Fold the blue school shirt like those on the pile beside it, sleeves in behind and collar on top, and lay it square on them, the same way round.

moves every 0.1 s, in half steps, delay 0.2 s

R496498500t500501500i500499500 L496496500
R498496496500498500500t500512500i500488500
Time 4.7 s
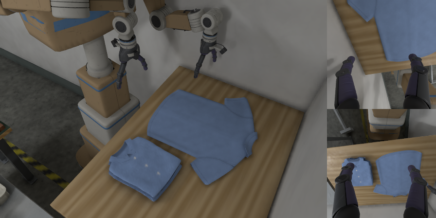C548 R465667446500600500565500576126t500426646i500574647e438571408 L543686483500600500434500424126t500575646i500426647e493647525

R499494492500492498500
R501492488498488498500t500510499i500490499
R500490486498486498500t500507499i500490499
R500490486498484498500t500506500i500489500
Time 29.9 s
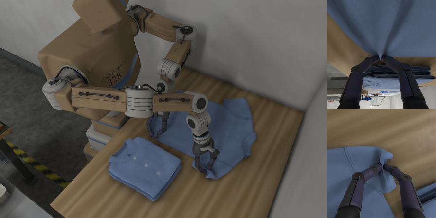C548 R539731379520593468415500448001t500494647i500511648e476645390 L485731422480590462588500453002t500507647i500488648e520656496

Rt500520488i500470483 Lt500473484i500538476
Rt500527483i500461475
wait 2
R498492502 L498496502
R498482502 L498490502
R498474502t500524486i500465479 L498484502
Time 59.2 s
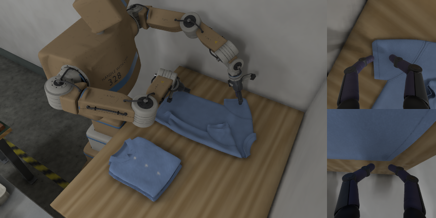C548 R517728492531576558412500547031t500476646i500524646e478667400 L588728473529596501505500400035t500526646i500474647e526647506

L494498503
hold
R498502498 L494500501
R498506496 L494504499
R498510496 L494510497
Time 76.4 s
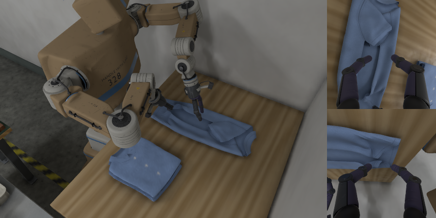C548 R493716450523587544412500547046t500469646i500531647e466650368 L535711435530590467480472406046t500531646i500469647e524633508

R485494496496500500500 L475494545506468515500e493472507
R488496497496500500500 L475494545505468513500e490472505
R492496497496500502500 L474494543505468513500e490472505
R492498499496500502500 L472494543505468513500e488472503
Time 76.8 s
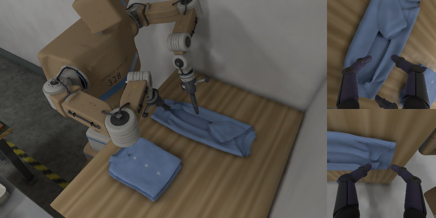C548 R490715448522588541412500547046t500469646i500531647e466647368 L530710445526594477508475404046t500531646i500469647e523627510

R494498501 L472494539505470511500e488474503
R494498501496500500500 L470496537505470511500e488476501
R494496501496500502500 L469496532505472511500
L471498529505474510500
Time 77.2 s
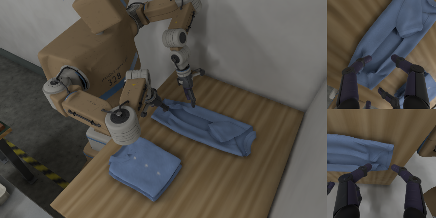C548 R489715448521589540412500547046t500469646i500531647e466647368 L525709453523596485529479407046t500531646i500469647e521622511

R494500501498500502500 L471500527505474510500e496494498
L471500525505474510500e490484499
R494498503496500500500 L470500523505474508500e492486499
R494498503 L472502523503476506500
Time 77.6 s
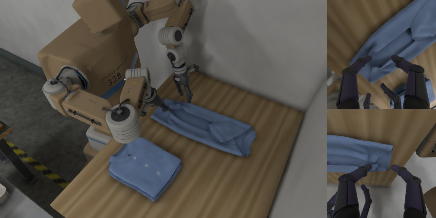C548 R488715448520590538412500547046t500469646i500531647e467646369 L519709459518598492548484414046t500531646i500469647e520620512

L472504523503478506500
R496500500498500502500 L474506521505478508500
R496500500 L474508521505480508500
R496500502498500500500 L476508519503480506500
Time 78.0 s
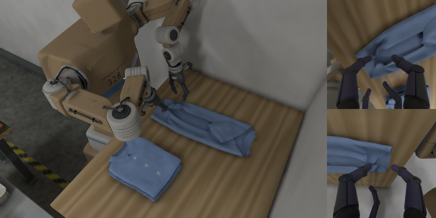C548 R487715448519591536412500547046t500469646i500531647e468645371 L513710465514599498565489425046t500531646i500469647e519619512

R496500502498500500500 L478506518502482504500
R496500502 L478506518504482504500
R496500502498500500500 L480508516504484504500e498498496
R496500502 L480508516502484504500e496494498
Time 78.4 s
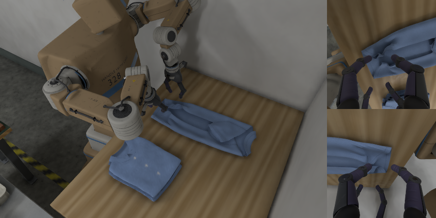C548 R487716448519592535412500547046t500469646i500531647e468645371 L509712468510599501574493434046t500531646i500469647e520620512

R496500500498500500500 L481508514502484504500e496494498
R498502500 L483508514502486504500
R498502500498500502500 L483508514502488504500
R498500502 L485506512502490502500
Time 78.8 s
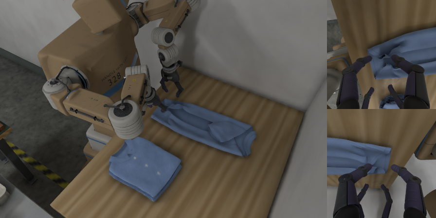C548 R487716448518592534412500547046t500469646i500531647e469645372 L505714471507600505582497443046t500531646i500469647e519619511

R498500502 L485506510502490502500
L487504509502490502500
R496500500 L489504509502492502500
hold
